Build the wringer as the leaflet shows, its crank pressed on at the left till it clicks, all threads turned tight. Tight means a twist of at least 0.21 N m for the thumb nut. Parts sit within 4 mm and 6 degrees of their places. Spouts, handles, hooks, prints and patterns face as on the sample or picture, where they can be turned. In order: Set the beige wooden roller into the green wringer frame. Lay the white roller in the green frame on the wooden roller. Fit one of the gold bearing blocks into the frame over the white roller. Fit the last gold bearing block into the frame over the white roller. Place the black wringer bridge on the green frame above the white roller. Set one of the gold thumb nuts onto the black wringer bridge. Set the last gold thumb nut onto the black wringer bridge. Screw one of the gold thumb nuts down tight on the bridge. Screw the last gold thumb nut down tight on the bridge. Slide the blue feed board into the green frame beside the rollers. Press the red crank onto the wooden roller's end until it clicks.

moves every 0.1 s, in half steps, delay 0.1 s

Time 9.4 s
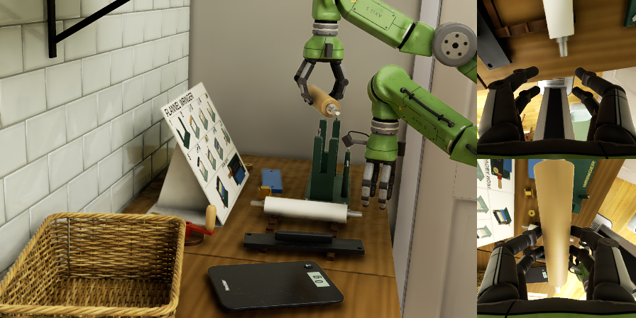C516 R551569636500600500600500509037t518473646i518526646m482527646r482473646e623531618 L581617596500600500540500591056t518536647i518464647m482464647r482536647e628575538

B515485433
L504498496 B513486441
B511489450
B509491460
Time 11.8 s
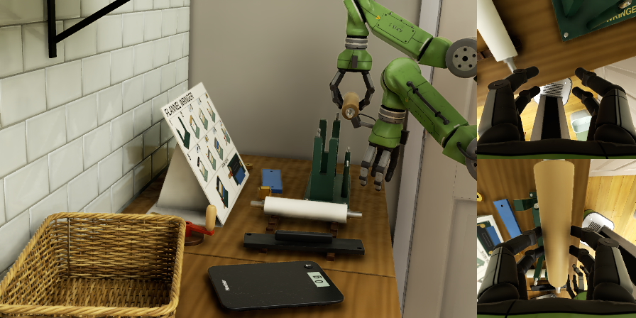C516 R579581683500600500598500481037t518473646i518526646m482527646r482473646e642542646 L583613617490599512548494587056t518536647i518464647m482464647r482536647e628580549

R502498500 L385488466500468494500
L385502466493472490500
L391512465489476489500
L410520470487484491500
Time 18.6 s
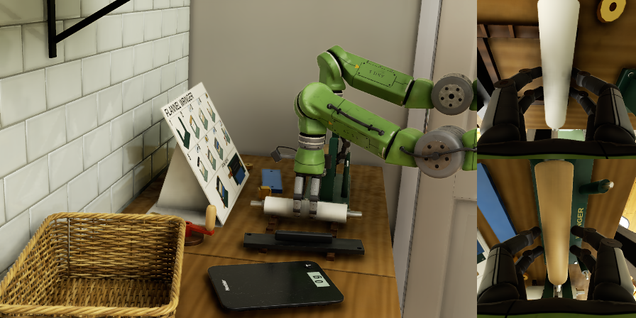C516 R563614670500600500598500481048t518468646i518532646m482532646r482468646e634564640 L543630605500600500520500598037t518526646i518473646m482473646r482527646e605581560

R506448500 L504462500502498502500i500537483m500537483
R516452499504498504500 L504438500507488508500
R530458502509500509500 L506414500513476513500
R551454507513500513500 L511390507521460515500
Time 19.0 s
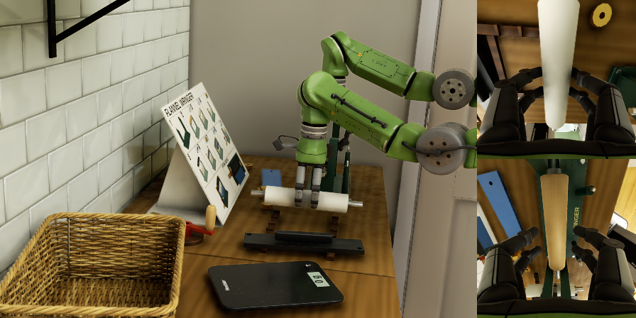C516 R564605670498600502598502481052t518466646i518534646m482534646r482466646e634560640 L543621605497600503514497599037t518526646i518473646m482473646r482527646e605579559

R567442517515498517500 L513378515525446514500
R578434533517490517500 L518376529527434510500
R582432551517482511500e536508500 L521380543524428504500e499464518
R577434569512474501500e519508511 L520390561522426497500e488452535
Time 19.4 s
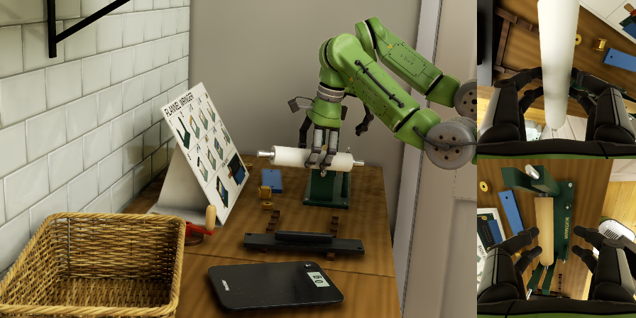C516 R577592675485598513598516487052t518466646i518534646m482534646r482466646e647566637 L545597610484597517474479594037t518526646i518473646m482473646r482526646e609576558

R566438586506470494500 L519404579517424489500
R547450599495470486500 L517424599511424483500
R529460604489476481500 L513442609505426480500
R510476592487486481500 L506468614498432476500
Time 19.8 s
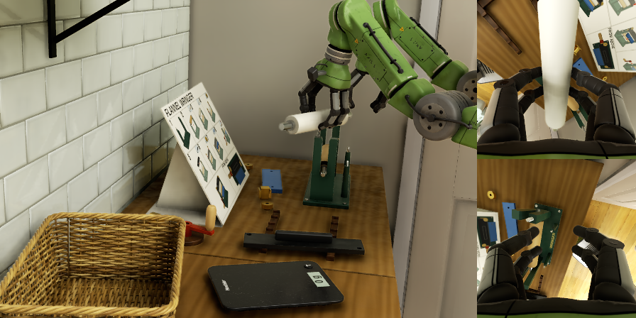C516 R589581693488599511599511507052t518466646i518534646m482534646r482466646e651560645 L549579627482597517427475564037t518526646i518473646m482473646r482526646e605564568

R495486575487496483500 L499486610494440474500
R487496547489500489500 L493504597491450479500
R485498521493500492500 L489514581489460481500
R488500503 L494516553491474487500
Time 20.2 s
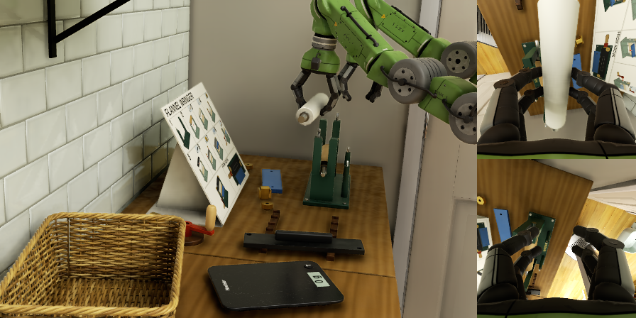C516 R588579707498600501599501510052t518466646i518534646m482534646r482466646e645544658 L548578650494600505405493529037t518526646i518473646m482473646r482526646e596550588

R494498498500500498500 L496510528495486492500
L499506510498494496500
L500500502
hold
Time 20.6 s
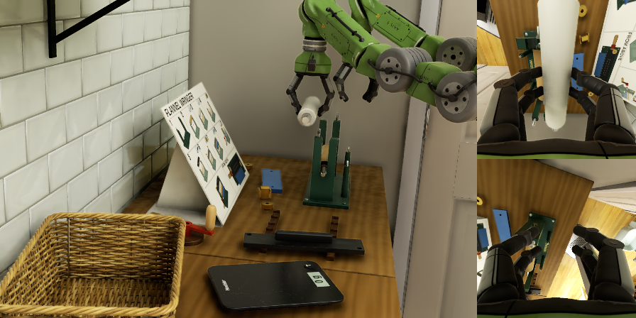C516 R587579707500600500599500511052t518466646i518534646m482534646r482466646e642542660 L547581657500600500402500519037t518526646i518473646m482473646r482526646e591545598

Re508466493 L502498496e503462492
Le505460492
hold
hold
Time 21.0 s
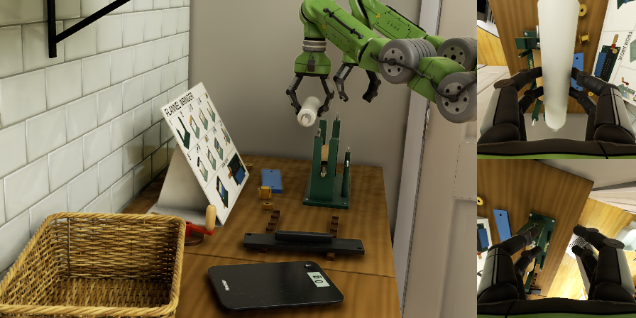C516 R586579708500600500599500511052t518466646i518534646m482534646r482466646e642542660 L547581657500600500402500520037t518526646i518473646m482473646r482526646e592540597

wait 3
R504498494 L502496494500498500500
hold
hold
L504494494
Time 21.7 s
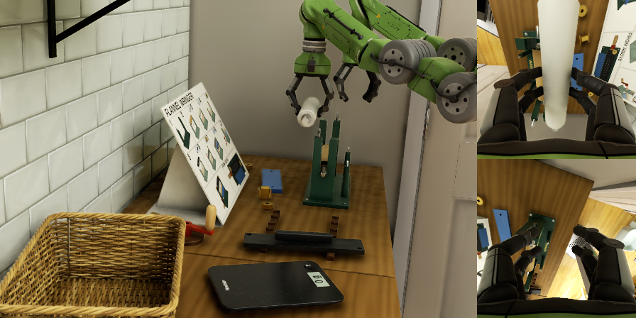C516 R586579707500600500599500511052t518466646i518534646m482534646r482466646e643543660 L547581657500600500402500519037t518526646i518473646m482473646r482526646e592541596

hold
L504496496
L512498505
L525500516
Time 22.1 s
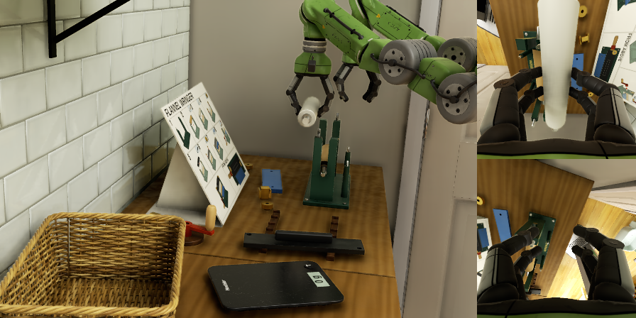C516 R586579707500600500599500511052t518466646i518534646m482534646r482466646e643543660 L547581656500600500402500519037t518526646i518473646m482473646r482526646e592541596

L534502524
L536506526
L536508526
L534508524
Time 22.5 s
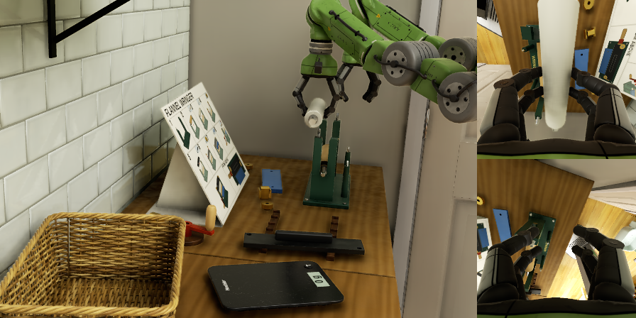C516 R586579707500600500599500510052t518466646i518534646m482534646r482466646e643543660 L553582661500600500402500519037t518526646i518473646m482473646r482526646e594542599

L529510520
L527510518
L525514514
L523514512
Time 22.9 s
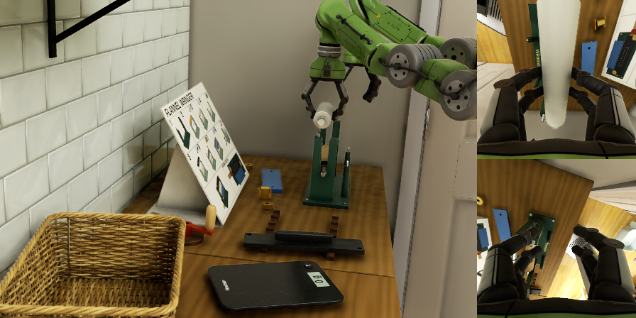C516 R587579707500600500599500511052t518466646i518534646m482534646r482466646e643543660 L559585666500600499402500519037t518526646i518473645m482473646r482526646e597543602

L517516509
L512512505
L508514499
L504514498
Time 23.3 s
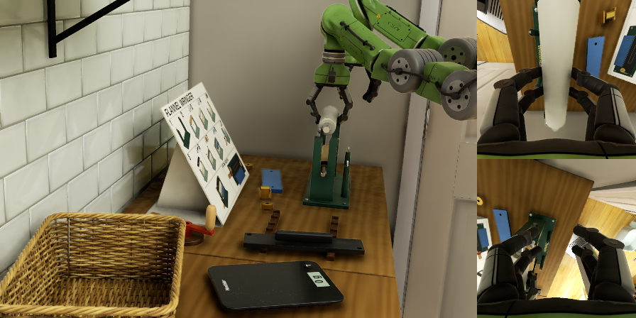C516 R586579707500600500599500510052t518466646i518534646m482534646r482466646e643543660 L562589669500600500402500519037t518526646i518473645m482473646r482526646e599547604

L504516496
L504514496
L502518496
L502524496
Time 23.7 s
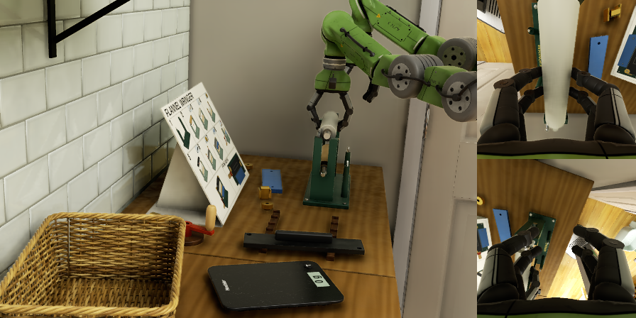C516 R587579707500600500599500510052t518466646i518534646m482534646r482466646e643543660 L563593670500600500402500519037t518526646i518473645m482473646r482526646e599550603

L502534494
L502540496
L502538496
L502526496
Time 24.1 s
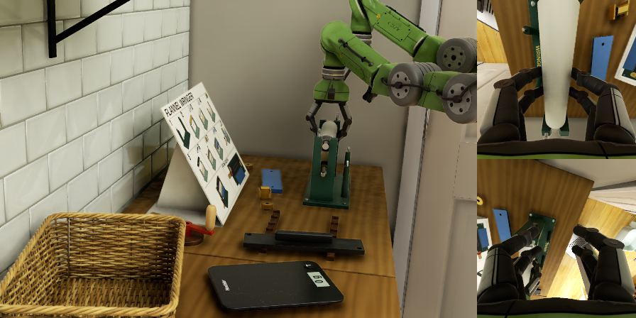C516 R586579707500600500599500510052t518466646i518534646m482534646r482466646e643543660 L563601670500600500402500519037t518526646i518473645m482473646r482526646e599554603

L504512496
hold
hold
Rt500501500i500499500m500499500r500501500 L502496494t500477492i500532487m500532487r500468487
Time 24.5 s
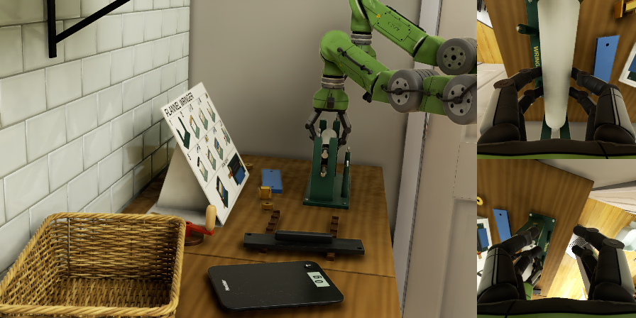C516 R586579707500600500599500510052t518466646i518534646m482534646r482466646e643543660 L563605670500600500402500519037t518526646i518473645m482473646r482526646e600557603

Rt500504500i500496500m500496500r500504500 L502498494t500490497i500514496m500514496r500486496
L502498496t500501500i500500501m500500501r500500501
Rt500506500i500490499m500490499r500510499 Lt500501500i500499500m500499500r500501500
Rt500501500i500499500m500499500r500501500 Lt500501500i500499500m500499500r500501500
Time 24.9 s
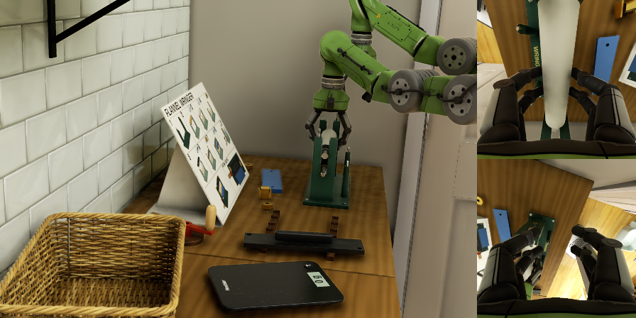C516 R587579707500600500599500510046t518469646i518531646m482531646r482469646e643543660 L563605670500600500402500519040t518528646i518472646m482472646r482528646e600557603

Rt500508499i500489498m500489498r500511498 L502498496t500501499i500499499m500499499r500501499
Rt500499501i500503501m500502501r500497501 L502484496t500504500i500496500m500496500r500504500
Ri500503501m500503501 L502466496t500505500i500495500m500495500r500505500
L502446494t500504501
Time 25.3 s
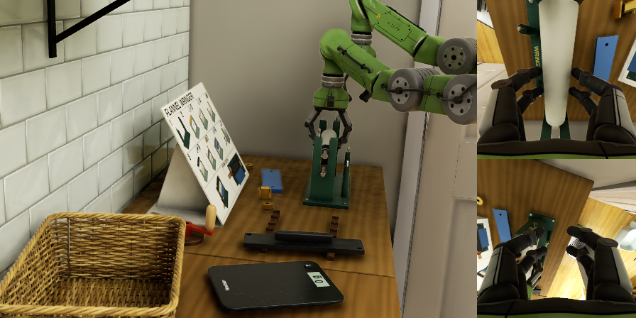C516 R587579707500600500599500510037t518473646i518526646m482526646r482474646e642543660 L563603670500600500402500519046t518531646i518469646m482469646r482531646e599557603

Rt500498500 L499436488
L492432470
L483436449
L469442422
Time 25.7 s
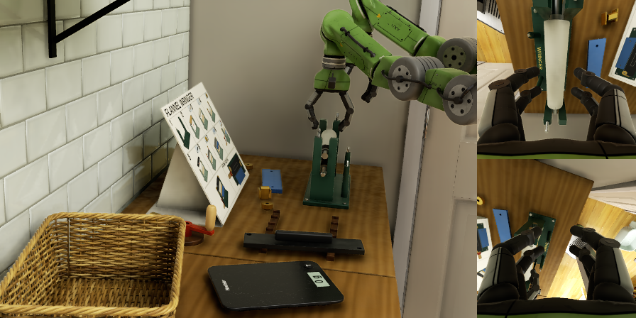C516 R587579707500600500599500510044t518470647i518530647m482530647r482470647e642543660 L562591666500600500402500519052t518534647i518466646m482466646r482534646e599550602

L459450399
L454462385
L454476381
L454492381
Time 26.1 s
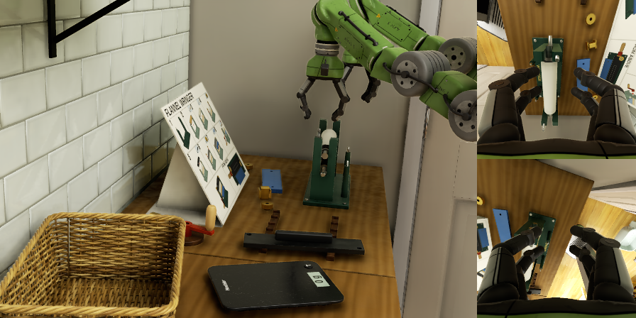C516 R587579707500600500599500510044t518470647i518530647m482530647r482470647e642543660 L553581646500600501402499519052t518534647i518466646m482466646r482534646e597546590

L456508385
R502498498 L459534397e496514440
L462554408
L467562424
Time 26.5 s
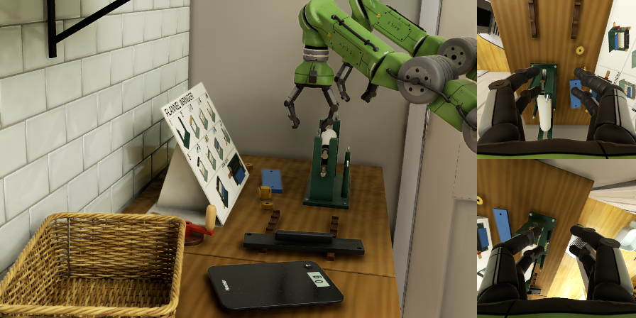C516 R586579707500600500599500510044t518470647i518530647m482530647r482470647e642542660 L543585624500600501402500519052t518534647i518466646m482466646r482534646e597547575

L474558440
L481544457
L490528473
L497512486
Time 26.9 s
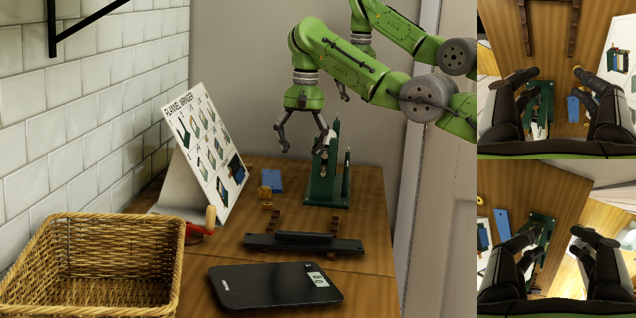C516 R586579707500600500599500510044t518470647i518530647m482530647r482470647e642542660 L538596613500600500402500519052t518534647i518466646m482466646r482534646e596555568

hold
hold
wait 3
L502498500
L502498502
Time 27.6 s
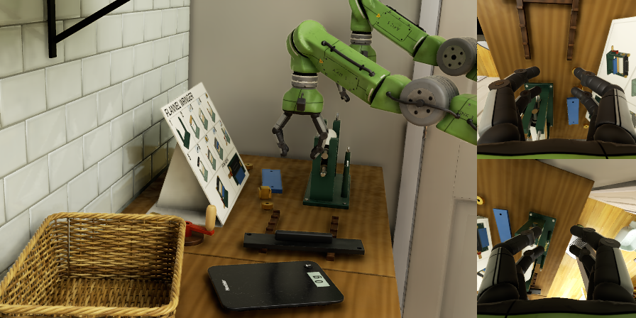C516 R586579707500600500599500510044t518470647i518530647m482530647r482470647e642542660 L537597612500600500402500519052t518534647i518466646m482466646r482534646e596556567

hold
hold
L502498498
B501500500
B506503500
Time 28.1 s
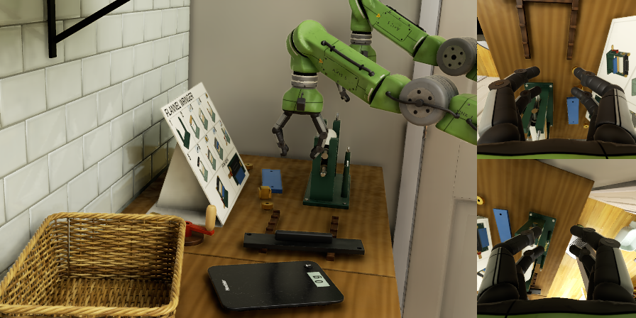C516 R586579707500600500599500510044t518470647i518530647m482530647r482470647e642542660 L537597613500600500402500519052t518534647i518466646m482466646r482534646e596556567

B516509499
B528515498
B537520498
B541522498
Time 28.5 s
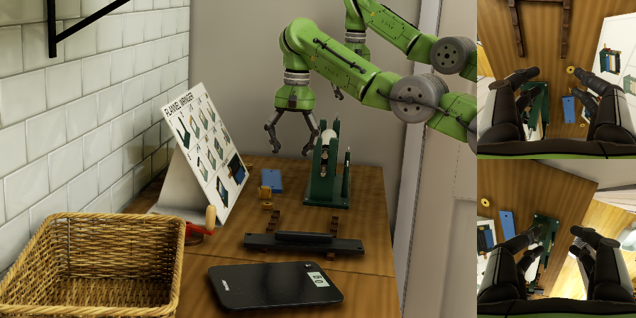C516 R580578709499600500599501510044t518470647i518530647m482530647r482470647e636542662 L530596615499600500402499519052t518534647i518466646m482466646r482534646e589556569

B540521498
B536519499
B527514499
B515508499
